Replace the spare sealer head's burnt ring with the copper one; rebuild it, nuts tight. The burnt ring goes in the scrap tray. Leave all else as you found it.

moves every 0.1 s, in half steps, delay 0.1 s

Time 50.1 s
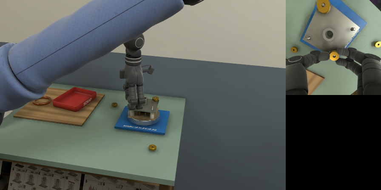C525 R495630504500600500533500406014t500480657i515517659m485517659e524503406

R498500500500488500500
R498500498500474500500
R498498498500458500500m500494498
R498496498500448500500t500507497i500492497
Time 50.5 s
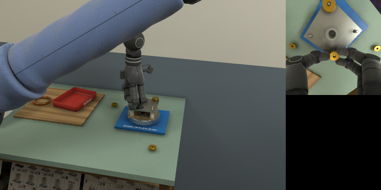C525 R495630504499600500546500411014t500481657i515517659m485516659e524503406

R498496498502458500500t500508497m500493497
R498496498502474500500t500509496i500491497
R498496498500488500500i500491496
Rt500507497i500493497
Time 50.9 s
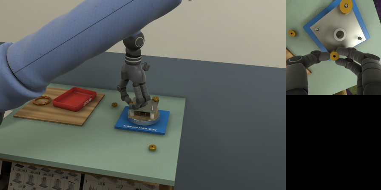C525 R494629504499600500568501427013t500481658i515517660m485516659e522501406

Rt500504498i500494497m500496498
hold
Rt500504498i500495498m500497499
R498492498t500504498
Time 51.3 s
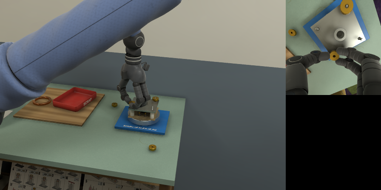C525 R494629504499600500568501427014t500480658i515517660m485516659e522501406

R498482498
R498474498
R496472499500498500500
R487482494
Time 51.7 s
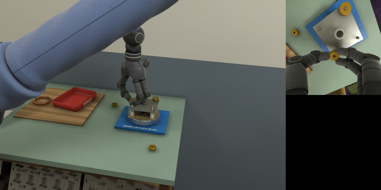C525 R494625504499600500568501427014t500480658i515517660m485516660e521499405

R474494491500498498500
R450504485
R429510481498498498500
R410530477498496498500
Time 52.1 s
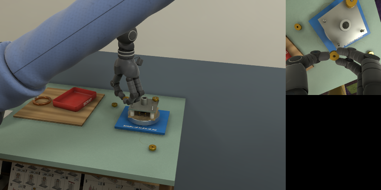C525 R486624501500600500569500428014t500480658i515517660m485516660e520498405

R403550474498496500500
R412568477498496500500e516532560
R429576479i500495497m500496498
R448574486500498500500t500505498i500494497m500495498
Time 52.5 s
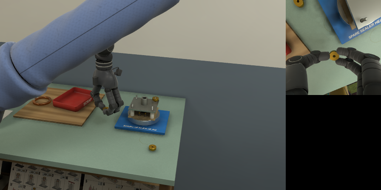C525 R468636497502600498572497430014t500480658i515517660m485516660e522502416

R466564492t500506497i500493496
R483550495500498502500
R493538497t500507497i500492497m500494498
R498526498
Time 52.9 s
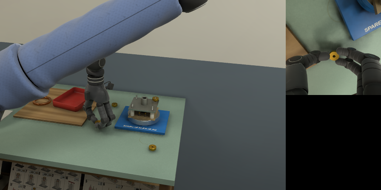C525 R462649495502600498572497431014t500480658i515517659m485516659e525510427

R498516498t500505498i500495498m500496498
hold
R500502498t500504499
hold
hold
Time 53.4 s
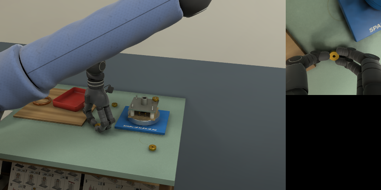C525 R462652495501600498573498431014t500480658i515517660m485516660e527513429

R498500498t500506498
hold
Ri500494497
hold
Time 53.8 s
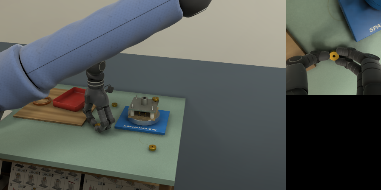C525 R461651495501600498572498431014t500480659i515517660m485516659e527513428

Rt500505498i500495498
Rt500502499i500498499m500498499
Rt500499500i500501500m500501500
Rt500498500i500502500m500502500
Rt500497500i500503500m500503500
Rt500496500i500504500m500504500
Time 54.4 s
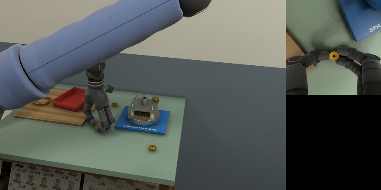C525 R462651495501600498572498431017t500478659i515518660m485517660e527513428

Rt500495500i500506500m500507500
Rt500496500i500504500m500505500
Rt500497500
Rt500499500
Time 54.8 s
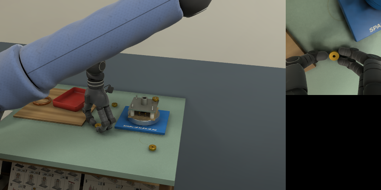C525 R462652495501600498572498431027t500474658i515524660m485523660e527513429

Rt500501500
R500490498
R500474498t500498500i500503500m500503500
R500448498t500490502i500511501m500511502
